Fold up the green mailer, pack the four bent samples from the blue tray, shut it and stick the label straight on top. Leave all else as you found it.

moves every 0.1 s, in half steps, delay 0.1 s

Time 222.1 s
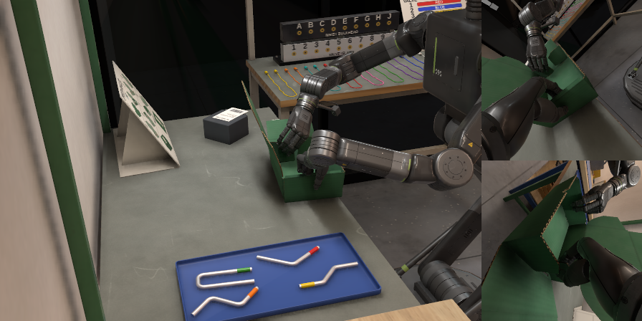C526 R525688645444583498503500400000t515538623i522551626m504550623r488548621l473553609e584653738 L541688587493598517506517402010t516457624i523432624m506433624r489456556l478458551e615661549

Lt499495499i500499501m500499500r501502501l501501501
Lt499495499l501501502
Lt500495499r500502502
L503544497t500495498r500501503
L503544497r500501503l501500502
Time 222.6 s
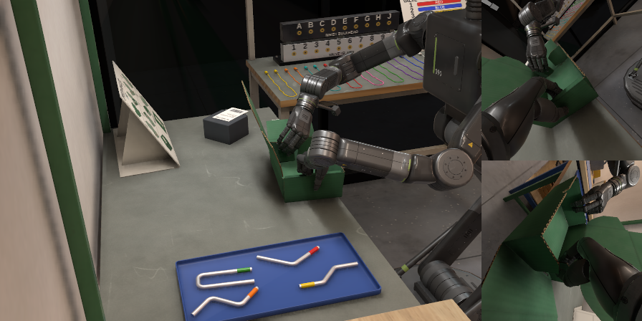C526 R525688645444583498503500400000t515538623i522551626m504550623r488548621l473553609e584653738 L541688587493598517506517402014t516459625i523430625m506431624r490457557l478459552e615661549

Li500500499
L503544497t500496499m500499500l501501501
Ll500501501
hold
Li500500501
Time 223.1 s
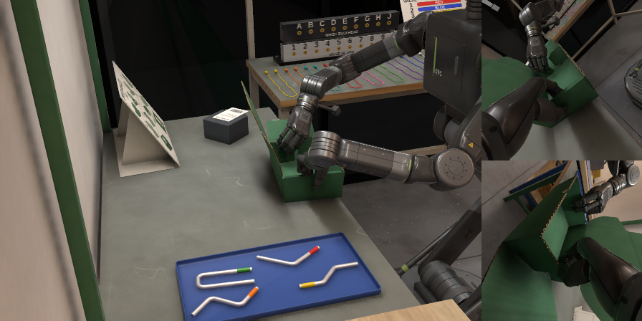C526 R526688645444583498503500400000t515538623i522551626m504550623r488548621l473553609e584653738 L541688587493598517506518402014t516459624i523429625m506430625r490458558l478460554e616661549

Lr500501503
Lm500501500
Lt500494498i500502500m500502500l501500501
L503540499493500486500t501485494i500506498m500506498
L504534500490498482500t503475488i499512497m500511496r500500501l501499499
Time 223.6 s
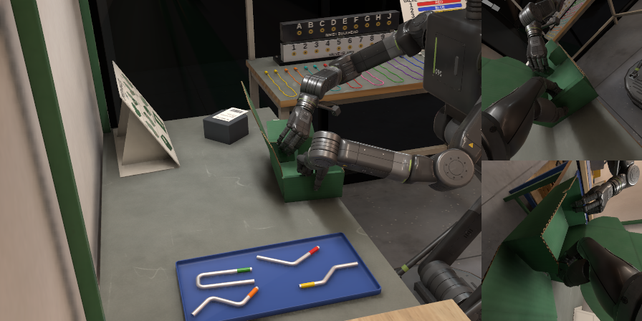C526 R526688645444583498503500400000t515538623i522551626m504549623r488548621l473553609e584653738 L541688587493598517506518402013t516458624i523429625m506430625r490458558l478460555e616661549

L504526500489498482500t504470484i499514496m500513495r500500499
L504522500489498482500r500499499l500499498
L504516500490500484500t504470484m499513495r500499499l500499498
L504510500490500484500i498513496
L504504500490500484500
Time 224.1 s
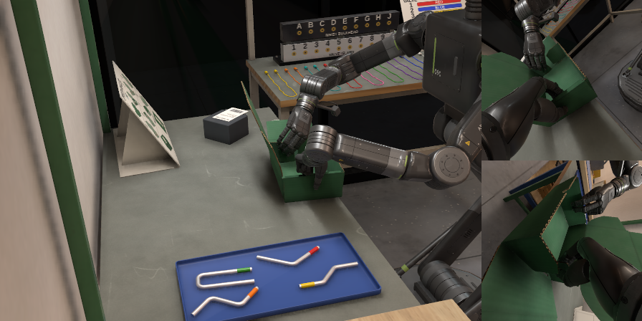C526 R525688645444583498503500400000t515538623i522551626m504549623r488548621l473553609e584653738 L541688587498599510508510401010t515457624i524432625m506433624r490457556l478459552e614660549

L504500500491498487500
L504498500
Rt499527487r500497498 Li499510497m500510497l500500499
hold
hold
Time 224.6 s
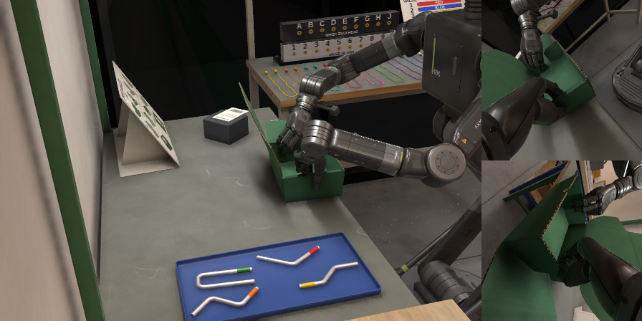C526 R525688645444583498503500400000t515538623i522551626m504549623r488548621l473553609e584653738 L542687587503600505509505400007t515457624i523434624m505435624r490457555l478458551e612658550

R503500499 Lt504469484i499511497m500510496
L504502500500500496500
hold
hold
hold
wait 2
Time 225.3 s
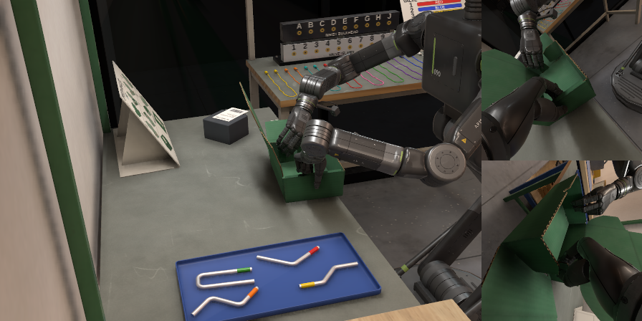C526 R525688645444583498503500400000t515538623i522551626m504549623r488548620l473553609e584653738 L542687587503600505508504400006t515456624i523435624m506435624r490457555l478458551e612658550

L503502497511498496500
L502504495521498497500
L502504495529498498500t504469483i500509497m500508497
L503504493531498499500t504468483i500508497r500500499
L503506493529496498500
L503506493529496498500i499507498r500501499
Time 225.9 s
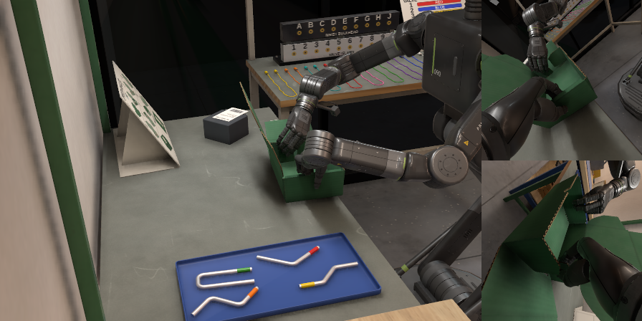C526 R525688645444583498503500400000t515538623i522551626m504549623r488548620l473553609e584653738 L542687587502598520508520402004t515456624i523437624m506437623r489456558l478458551e613660550

L502504495529496498500
L502504495529496498500
L503504497521496497500r500501498
Lt503470483m500509495
Lt503471484i499512496m500511495r500500498
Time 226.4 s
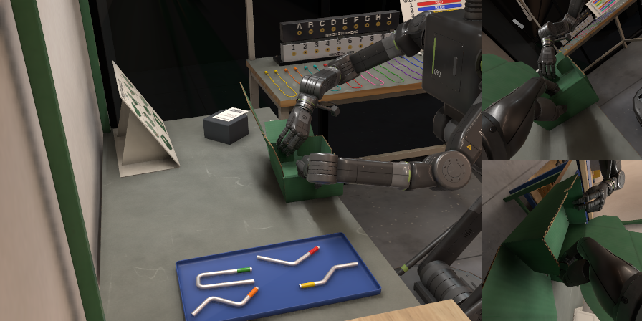C526 R525688644444583498503500400000t515538623i522551626m504549623r488548620l473553609e584653738 L542687586501592540510540409005t515454623i523434625m506434625r489456558l478458551e615662551

hold
hold
L502502501
L502508501
L504514502
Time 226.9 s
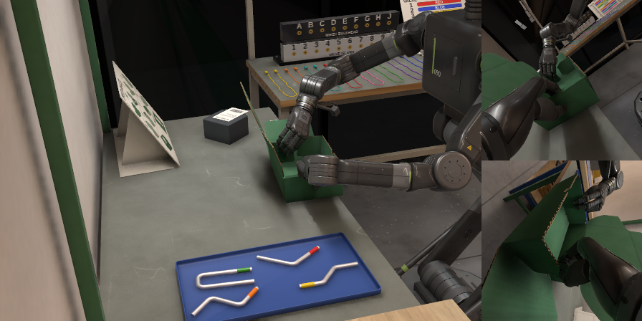C526 R525688645444583498503500400000t515538623i522551626m504549623r488548620l473553609e584653738 L542688586501591541510541409005t515454623i524434625m506434624r489456557l478459551e615663551

L504518502
L501524503
L501528503
L501532503t504472484r501501498
L501536503
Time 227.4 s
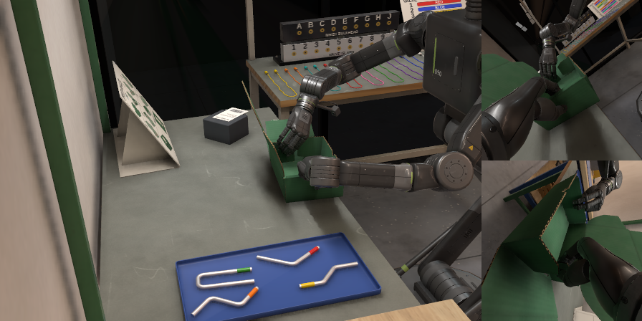C526 R525688645444583498503500400000t515538623i522551626m504549623r488548620l473553609e584653738 L542688586498591542509542410005t515454623i524434625m506434624r489456558l478459551e616663551

L503538503
hold
hold
Lt504474486i498511496m499510495
L503538503t503476488i498509497m499509496
L503540503t503478490i499508498m500508497
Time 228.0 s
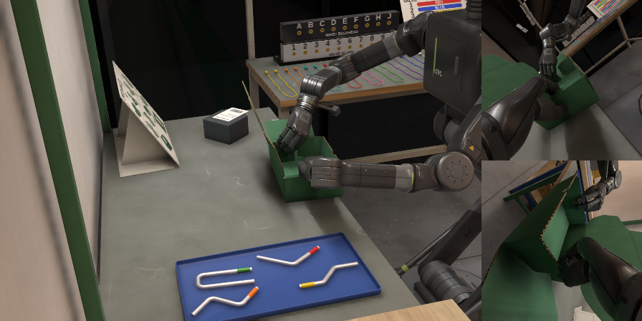C526 R525688645444583498503500400000t514538623i522551626m504549623r488548620l473553609e584653738 L542688586497590542508543410005t515454623i523433624m506434624r490456558l478459551e616663551

L503542503t503480490m500508497
Lt502482492i499509498m500509497
L503536508t502485493m499510497
L503536508t502487494i498511498m499510497
L503538508498502495500
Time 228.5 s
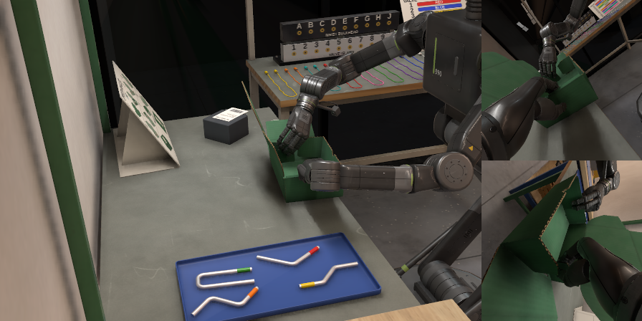C526 R525688645444583498503500400000t515538623i522551626m504549623r488548620l473553609e584653738 L542690586499590543510543410005t515449621i524428625m506430625r490457555l478458551e616663551

L503538508
hold
hold
L502538510t502491496i499511499m500509497
L502540510t501494498i499510499m500508498
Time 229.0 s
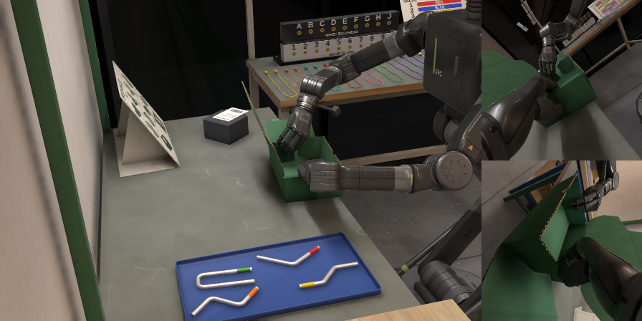C526 R525688645444583498503500400000t515538623i522551626m504549623r488548620l473553609e584653738 L542690585499590543510543410005t515448621i524427625m506430625r490457555l478458551e616663551

Lt501496498i499509499m500507498
L504540511t501497499i499509499m500506498
L504540511t501498500i499508499
L504540511t501499501
L503534508m500505499
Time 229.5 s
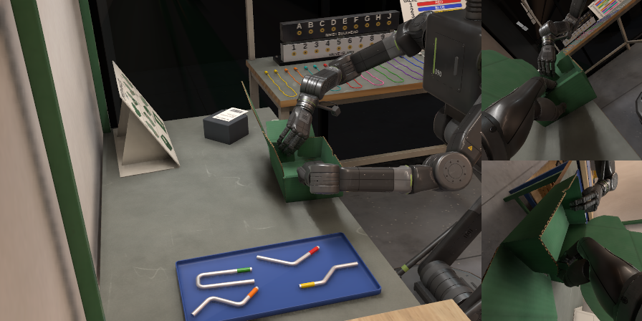C526 R525688645444583498503500400000t515538623i522551626m504549623r488548620l473553609e584653738 L542692586500590543510543410007t516450621i524426625m507430625r490457555l478458551e616663551

L503536508t500498499
L503538508
Lt500498499i499508500
Lt500498500
hold
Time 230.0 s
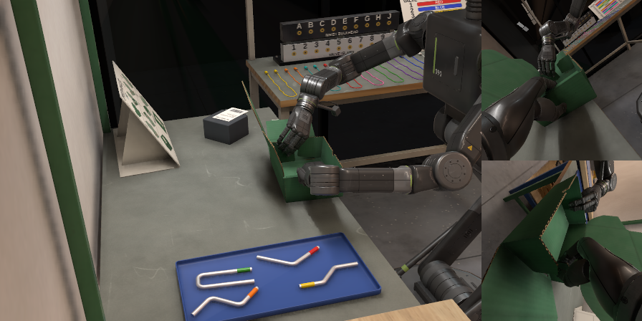C526 R526688645444583498503500400000t515538623i522551626m504549623r488548620l473553609e584653738 L542692586500590543510543410008t516451621i524425625m507430625r490457555l478458551e615663552

hold
hold
L501514503498502499500t500498500i500505500m500502500
L505522504t500499500i500501500m500500501r500500499
L506522505497504501500t500501500i500499500m500499500r499500500
L506518505t500502499i500499500m500498499r500500501
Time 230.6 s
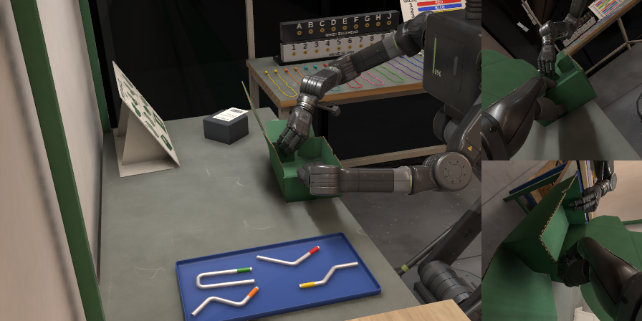C526 R525688645444583498503500400000t515538623i522551626m504549623r488547620l473553609e584653738 L542692586499590544510543410012t516452623i524422625m507430626r490457554l478458551e616664552

L506510505497504501500t500502499i500501500m500497499r500500501
L507504503t500502500i500501500m500497500
L505500502498504504500t500516501i499495500m500492500r500501502l501501503
L505496502t500525501i499492500r500501507
L505490502t500522501i499493500m500496500r499501511l501502506
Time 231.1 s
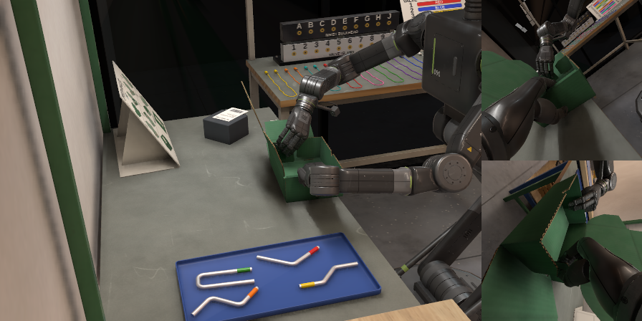C526 R525688645444583498503500400000t515538623i522551626m504549623r488547620l473553609e584653738 L542693586499590543508543410029t515462623i524415625m507423625r491459555l478459552e616664552

L504484502497502501500m500501500l500501503
L501480503t500505501i500500501m499503501r499500509
Ri497479490r500499500 L500478504497502501500i500503501m499504500r500499509l500500502
L502478505i500506501m500503500r500498508
L503478503i500508501r500496507l501500503
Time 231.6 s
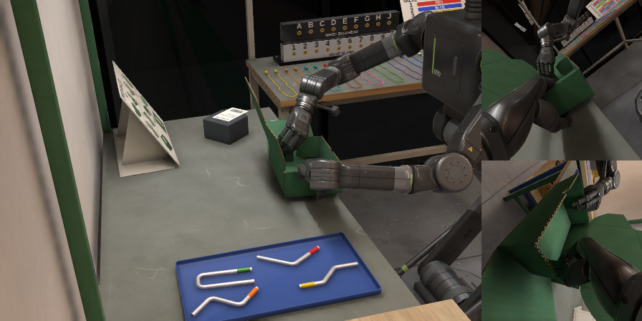C526 R525688645444583498503500400000t515538623i521551626m504548623r488546620l473553609e584653738 L543689586499591542508542409051t515481624i523405625m506423625r490463565l478461557e616664551

Li500509502m500503500r499496508
Li500509502r499495508
L501496503498504504500i500510502m500504500
Li500512501m500504499r499494507
Rt498528487m501495497 Li500513501r499493507
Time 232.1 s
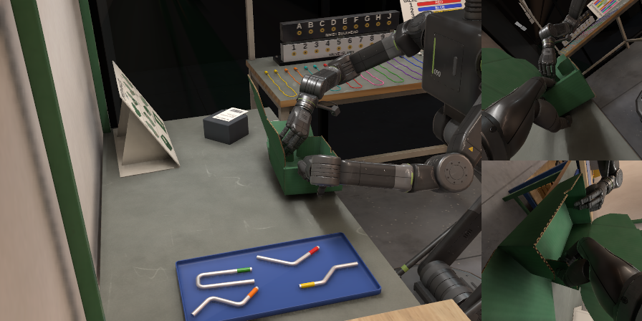C526 R525688645444583498503500400000t515538623i521552626m504548622r488545620l473553609e584653738 L542687586498591541509541409051t515481624i523406625m506424626r491463568l479461559e617664551

Li500506501r499494503
L505496504493506501500t500497500i500501501m500502500r499496500
Rm500497498 L503494508485506500500i500500501r499497500
L502492510480506500500t500497500m500501499r499498501
L501492512478506501500t500497500i500501500m500502499
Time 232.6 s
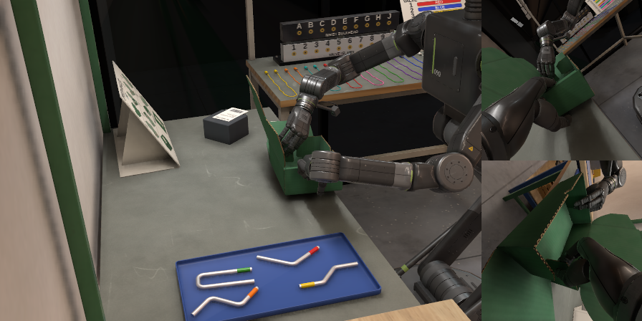C526 R525688645444583498503500400000t515538623i521551626m505548623r488545620l473553609e584653738 L542687586499593536509536407049t515478624i523404625m506424626r491461564l479461559e616663550

L501496512479504502500m500502499
L501496512482504501500t499497500m500502499
L502500510483504499500t499497500m500502499
L502500510483504499500m500502499
L502502510484504501500t500497500m500502499
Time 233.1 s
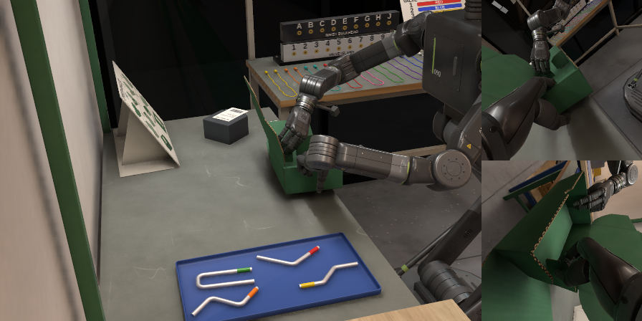C526 R524688645444583499502500400000t516537624i521551626m505548622r488545620l473553609e584653738 L542687587500597523509523403047t515474624i523404625m507419626r490462563l479461559e615661550

Rt497529486i498479491m500498500 L502502510484504501500m499502499r500498503
L500500509t500497500m499501499
L500500509
Ri499481491m499500499 Lt500498500m500501500
Lt500498500m500501500
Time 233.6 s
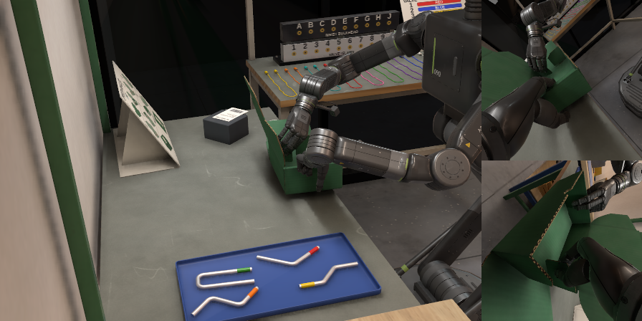C526 R524689646444583499502501400000t515536624i520550626m505547623r488545620l473553609e584653738 L542687587500599516508516402045t515470624i523404625m506417626r491462563l479461559e614661550

Lt500498500m500501500
Rt497530486i499481492m500497499 Lt500498500
L501500507496502500500
Lt500499500
Lt500499500
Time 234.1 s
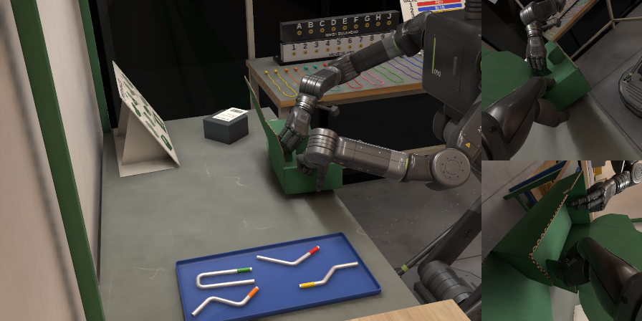C526 R524688646444583500502501400000t515536624i521551626m504546622r488545620l473553609e584653738 L543687587500599516509516402043t515468624i523404625m507416626r491462563l479461559e614661550

Lt500501500i500504501
Lt500497498i500506501m500504499r499498501l500500499
Rt496531485i498480491 Lt501492497i500509501m500507499r499498500l500500497
Lt501490496i500509501m499508498r500499499l501500498
L502502501496504500500t500497499m499505499l501500499
L502506495t499514502i500503500m500500499l501500501
Ri499481492 L505510489t499530504i500501500m500495500r499498506l500500502
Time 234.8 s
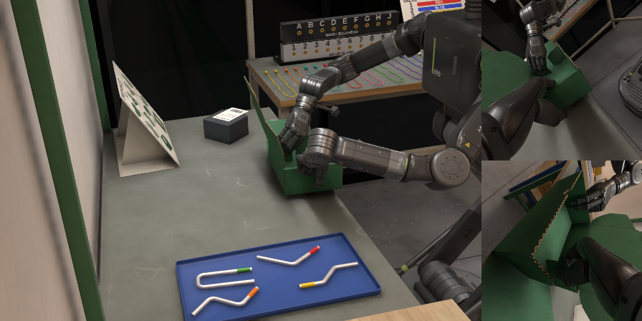C526 R524689646444583499502501400000t515536624i520551626m504547622r488545620l473553609e584653738 L542687588500599515509515402029t516459621i523412626m506419625r491462559l479461557e614661550

L504512486494502499500t499531502m500494500
L504512486m500495501r499498506l500500502
L504512486493504501500m500497500
L505510489i500504500r500497505
L504508491i500505500m500501500r500497505
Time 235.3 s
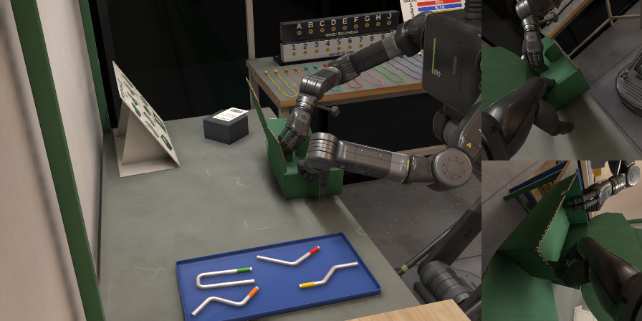C526 R525689645444583499503500400000t514537624i521550626m504548623r488546620l473553609e584653738 L543690584501599513509513401068t515493624i524409625m506411626r490462563l479461559e615661549

L505506494i500507500r499496505
Li501508501r499496505
Li501509502m500503500
Li501510502m500504500
L504498500i500512502r499496505
L504488500i500514502m500505500
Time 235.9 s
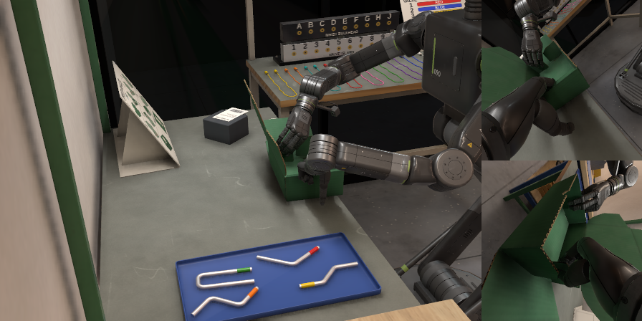C526 R525688645444583498503500400000t513537623i521550626m504548623r488546620l473553609e584653738 L543691583501599512509512401071t515494624i524407624m506410625r490461564l479461559e615661548

L502478501i500514501
L502470501i500514501m500505499
L503474503i500514501r499496506
Li500514501r499495506
hold
